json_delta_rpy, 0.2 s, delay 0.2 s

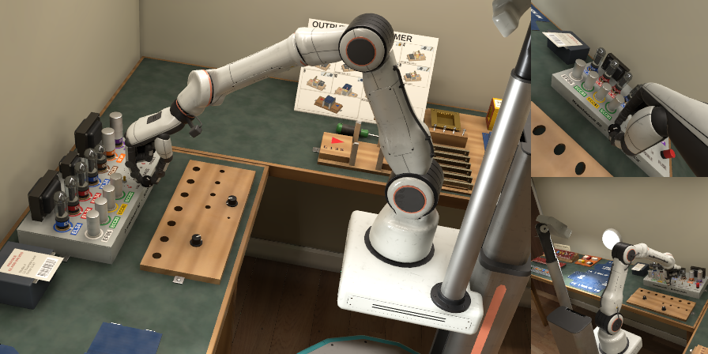R 714 -31 97, 3 2 -100, 98 21 3, 7, tips 22 45 176, 22 83 178, 9 63 90, -14 60 80, -31 59 72. Base. Camera 232 1339 1152, 10 -81 -58, -98 -19 9

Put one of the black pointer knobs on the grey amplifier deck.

{"arm": {"position": {"x": 15.8, "y": -4.5, "z": -3.9}, "rotation": {"roll": 0.0, "pitch": 0.0, "yaw": -2.2}, "grip": 0.00}}
